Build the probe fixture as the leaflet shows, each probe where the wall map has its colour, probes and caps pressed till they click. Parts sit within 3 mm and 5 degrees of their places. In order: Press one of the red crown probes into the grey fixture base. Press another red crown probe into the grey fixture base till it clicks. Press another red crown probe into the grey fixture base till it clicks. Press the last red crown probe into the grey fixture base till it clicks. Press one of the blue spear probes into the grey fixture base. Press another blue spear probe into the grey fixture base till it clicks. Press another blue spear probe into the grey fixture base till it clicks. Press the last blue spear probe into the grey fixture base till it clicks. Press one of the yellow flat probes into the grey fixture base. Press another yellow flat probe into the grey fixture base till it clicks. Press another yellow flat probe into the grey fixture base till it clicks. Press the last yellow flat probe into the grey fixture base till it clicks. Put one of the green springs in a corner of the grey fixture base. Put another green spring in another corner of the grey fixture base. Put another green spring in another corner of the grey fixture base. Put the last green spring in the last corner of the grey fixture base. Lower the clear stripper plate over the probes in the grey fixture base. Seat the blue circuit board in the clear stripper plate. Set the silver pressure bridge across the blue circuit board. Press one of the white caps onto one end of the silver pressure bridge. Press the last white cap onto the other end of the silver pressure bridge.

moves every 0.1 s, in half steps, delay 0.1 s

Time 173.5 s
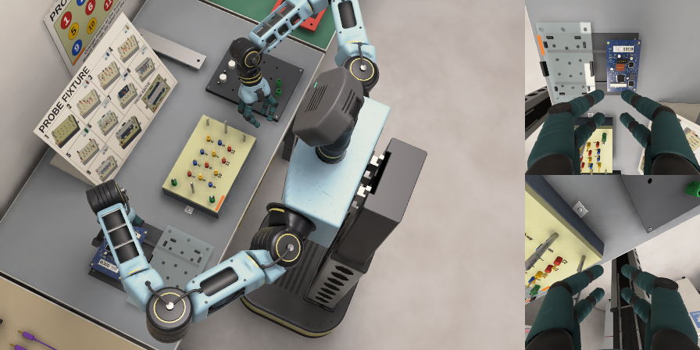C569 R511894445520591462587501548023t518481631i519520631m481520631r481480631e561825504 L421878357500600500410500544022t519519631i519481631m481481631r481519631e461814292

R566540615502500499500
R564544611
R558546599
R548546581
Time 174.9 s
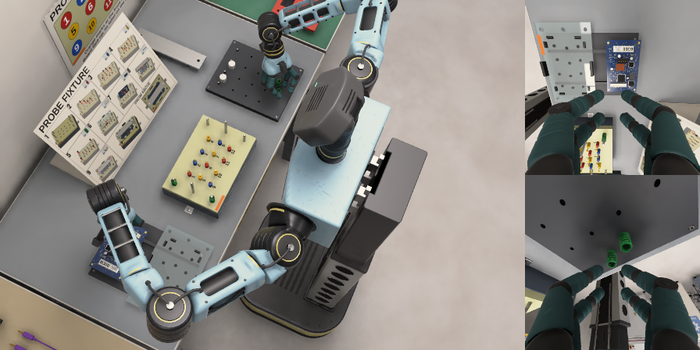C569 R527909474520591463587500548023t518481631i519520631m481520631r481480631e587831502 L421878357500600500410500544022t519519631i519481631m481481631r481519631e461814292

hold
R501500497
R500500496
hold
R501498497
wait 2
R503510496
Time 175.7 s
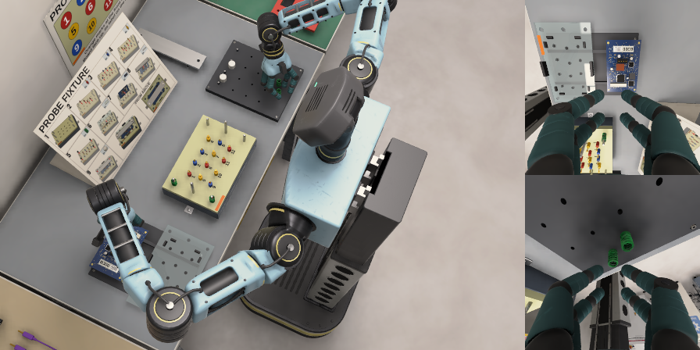C569 R527909474520591463587500548023t518481631i519520631m481520631r481480631e587831502 L421878357500600500410500544022t519519631i519481631m481481631r481519631e461814292

R505522496
R505530496
R503528496
R503520496
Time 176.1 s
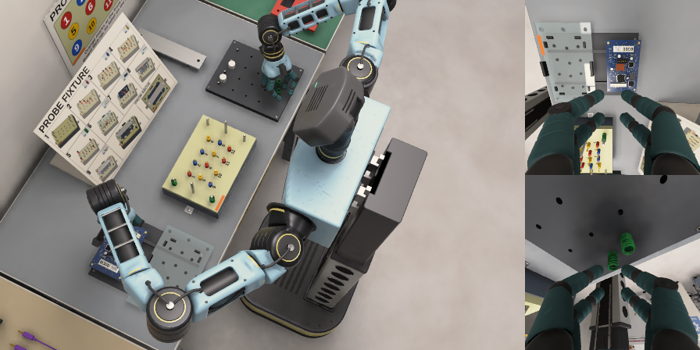C569 R527912473520591463587500549023t518481631i519520631m481520631r481480631e586831502 L421878357500600500410500544022t519519631i519481631m481481631r481519631e461814292

hold
hold
R502500499
hold
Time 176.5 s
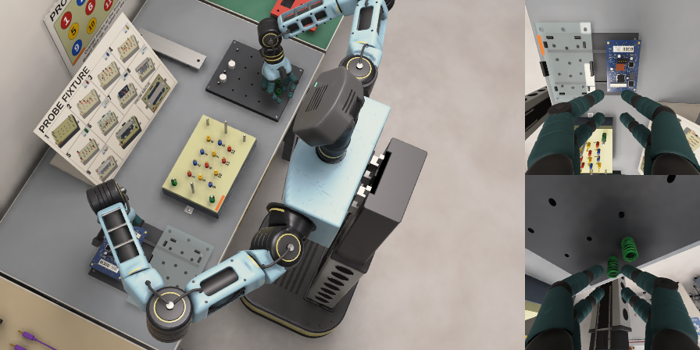C569 R527915473520591463587500548023t518481631i519520631m481520631r481480631e585832502 L421878357500600500410500544022t519519631i519481631m481481631r481519631e461814292

hold
Rt500505500i500495500m500494500r500506500
hold
Rt500505500i500495500r500506500
Rt500505500i500495500m500494500r500506500
Rt500505500i500495500m500494500r500506500
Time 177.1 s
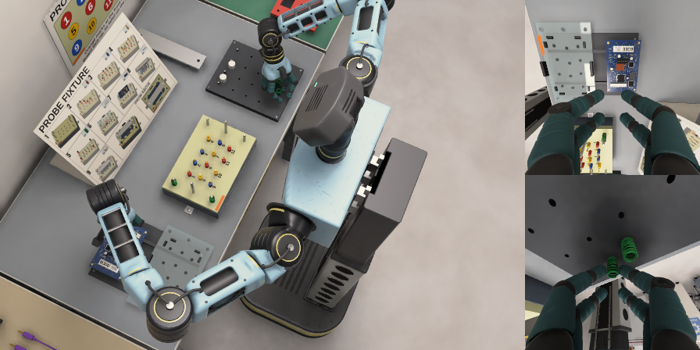C569 R527915473520591463587500548015t518485631i519516631m481515631r481485631e585832502 L421878357500600500410500544022t519519631i519481631m481481631r481519631e461814292

Rt500499500i500500499m500494500r500506500
Rt500499500m500494500r500506500
Ri500500499m500494499r500506499
Rt500504499i500496499m500498499r500502499
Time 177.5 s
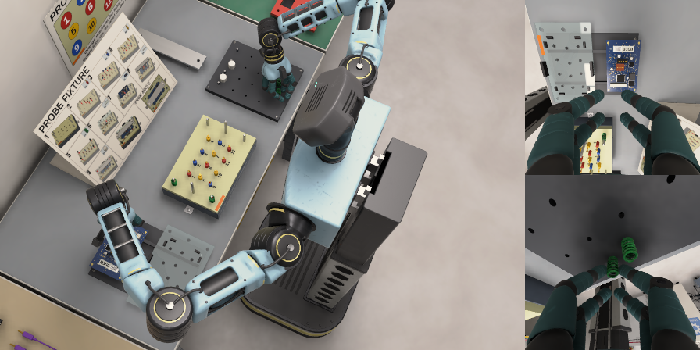C569 R527915473520591463587500548014t518485632i519516631m481509631r481492631e585832502 L421878357500600500410500544022t519519631i519481631m481481631r481519631e461814292

hold
R502492499
R501478497
R494462487t500502499
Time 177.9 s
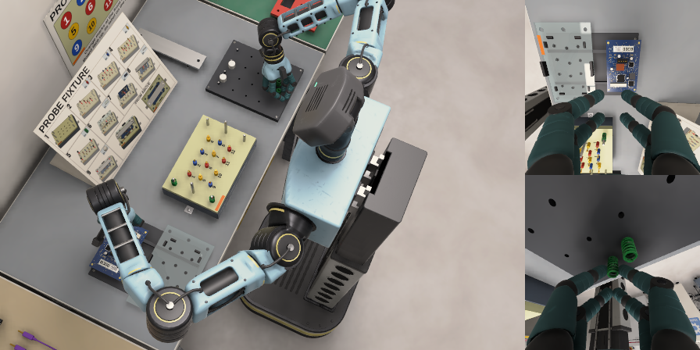C569 R527914473520591463587500548012t518487631i519515631m481508631r481493631e585832502 L421878357500600500410500544022t519519631i519481631m481481631r481519631e461814292

R483448468
R470440446i500496499e471488509
R458438425e449484513
R449438411e430480516
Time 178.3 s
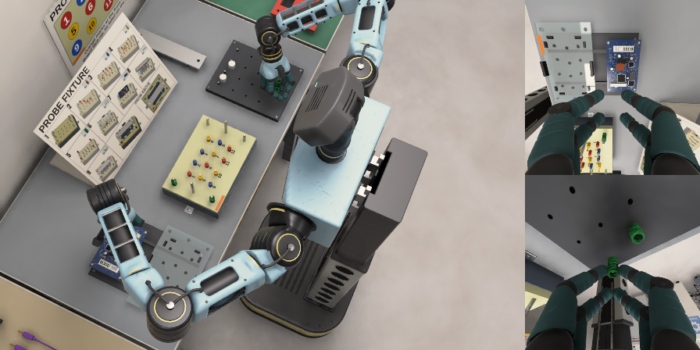C569 R525907469520591463588500548012t518487631i519515631m481508631r481493631e584831502 L421878357500600500410500544022t519519631i519481631m481481631r481519631e461814292

R446442404e414478510
R445446402e404474508
R444452400e397474502
R443456399e388474493
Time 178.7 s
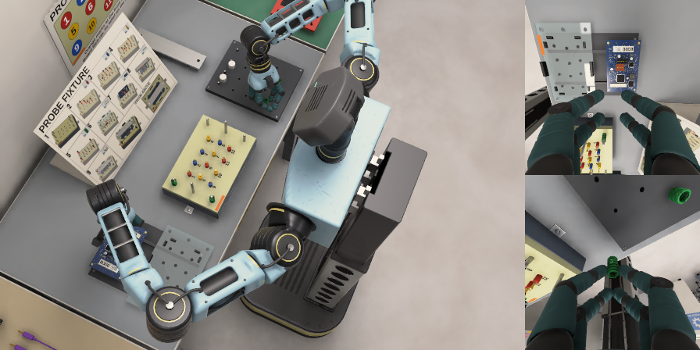C569 R516897454521591464587500549012t518487631i519515631m481508631r481493631e572827505 L421878357500600500410500544022t519519631i519481631m481481631r481519631e461814292

R443462399
R446470406
R452482417
R463496436
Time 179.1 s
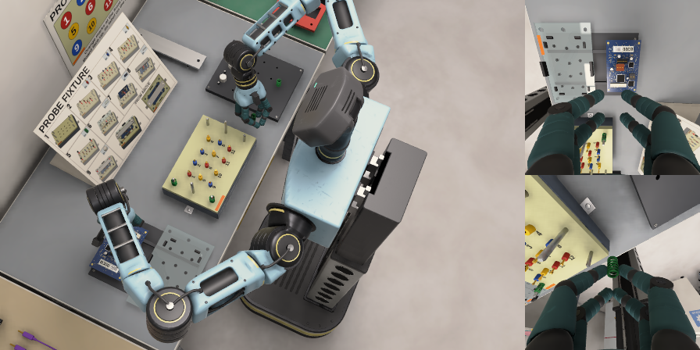C569 R506891438521591464587499549012t518487631i519515631m481508631r481493631e553823503 L421878357500600500410500544022t519519631i519481631m481481631r481519631e461814292

R478512458
R490518478
R498514492
hold
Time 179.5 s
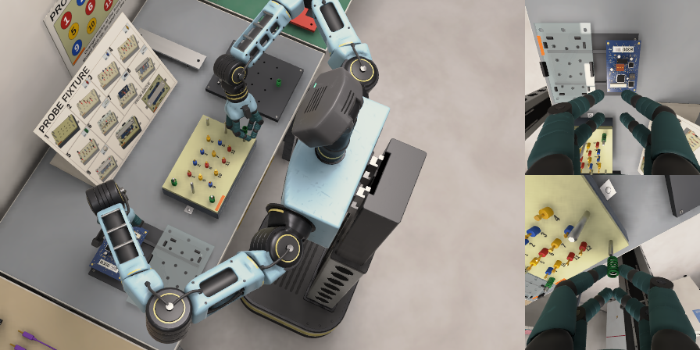C569 R501891429521591464587499549012t518487631i519515631m481508631r481493631e543823500 L421878357500600500410500544022t519519631i519481631m481481631r481519631e461814292

R502502499
hold
hold
hold
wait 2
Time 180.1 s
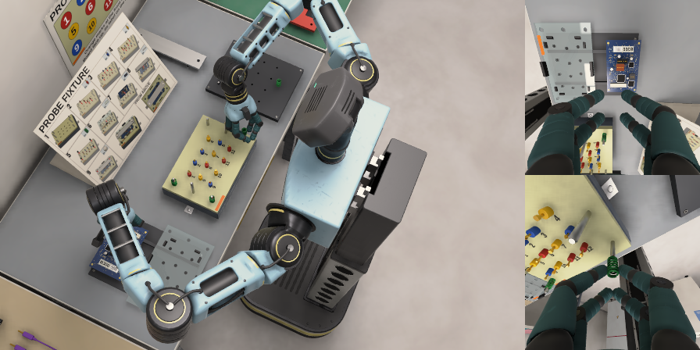C569 R501892429520591463587500548012t518487631i519515631m481508631r481493631e543823500 L421878357500600500410500544022t519519631i519481631m481481631r481519631e461814292

hold
R504500503
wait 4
R504502498
R503506496
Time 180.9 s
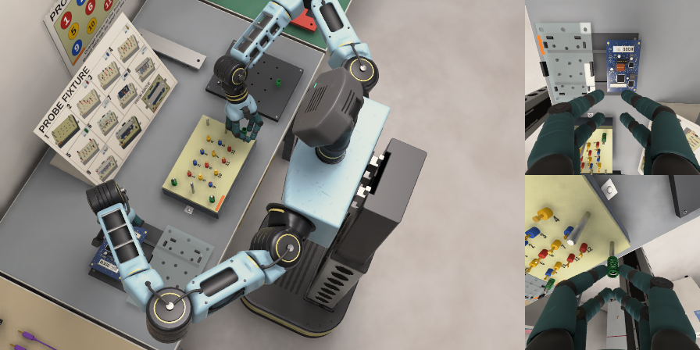C569 R501893429520591463587500548012t518487631i519515631m481508631r481493631e543823500 L421878357500600500410500544022t519519631i519481631m481481631r481519631e461814292

R504510498
R502512499
R502512499
R502514499
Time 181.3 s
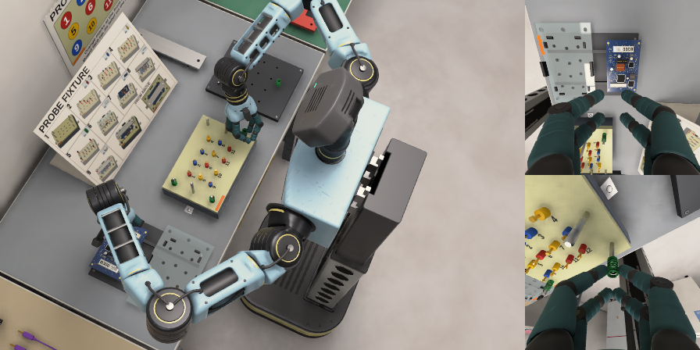C569 R501894429520591463587500548012t518487631i519515631m481508631r481493631e543824500 L421878357500600500410500544022t519519631i519481631m481481631r481519631e461814292

R502520499
R503526501
R503532501
R503534501
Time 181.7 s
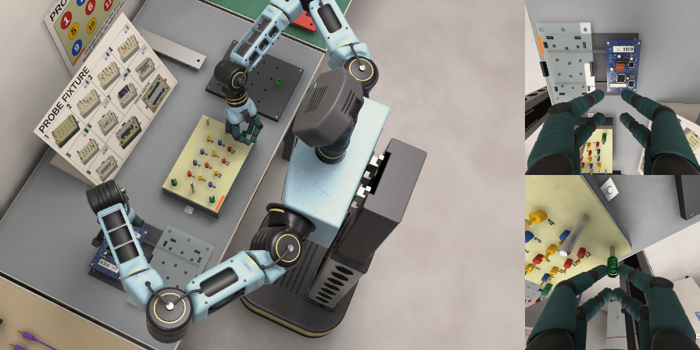C569 R501897429520591463587500548012t518487631i519515631m481508631r481493631e542825500 L421878357500600500410500544022t519519631i519481631m481481631r481519631e461814292

R502530499
R502526499
R502518499
R503514501e495500498
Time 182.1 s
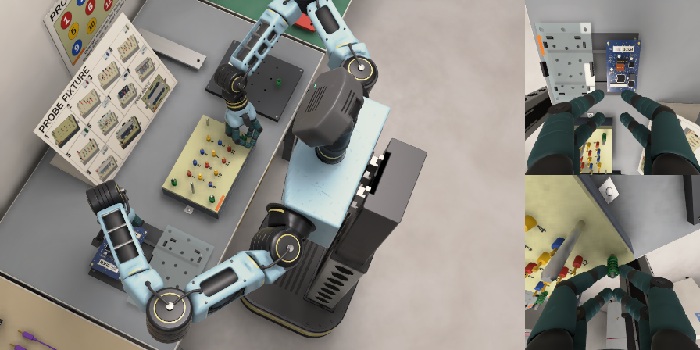C569 R501903428521591463587500549012t518487631i519515631m481508631r481493631e541827500 L421878357500600500410500544022t519519631i519481631m481481631r481519631e461814292

hold
hold
R502500499
hold
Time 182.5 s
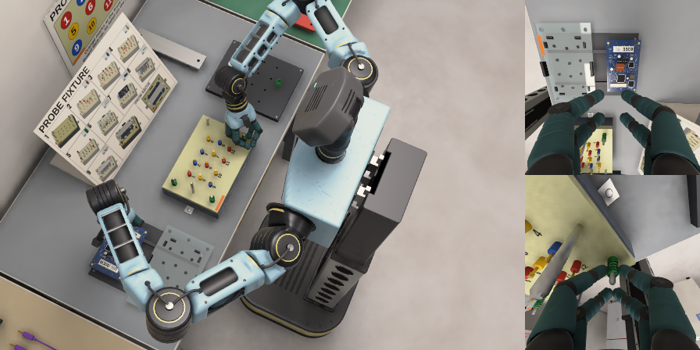C569 R501904429520591463587500548012t518487631i519515631m481508631r481493631e541827499 L421878357500600500410500544022t519519631i519481631m481481631r481519631e461814292

hold
Rt500501500i500498500
Rt500499500i500499500m500501500r500501500
Rt500498500i500502500m500502500r500498500
Rt500496500i500504500m500505500r500495500
Rt500493500i500508500m500511500r500488500
Rt500495500i500505500
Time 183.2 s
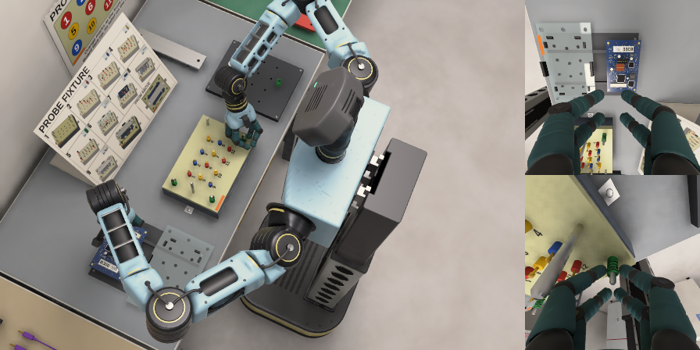C569 R501904429520591463587500548017t518484631i519517632m481510631r481490631e540827499 L421878357500600500410500544022t519519631i519481631m481481631r481519631e461814292

Rt500498500i500501499
hold
hold
R503498501
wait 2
R502488499
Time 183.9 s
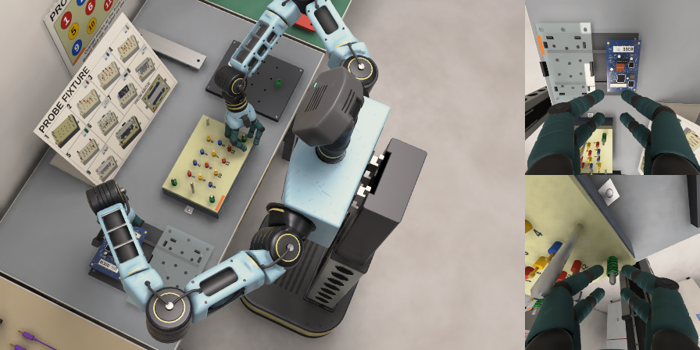C569 R501904429520591463587500548023t518481631i519520631m481519631r481481631e541827499 L421878357500600500410500544022t519519631i519481631m481481631r481519631e461814292

R502472499
R508454512
R518440533500502500500
R534444561500506500500
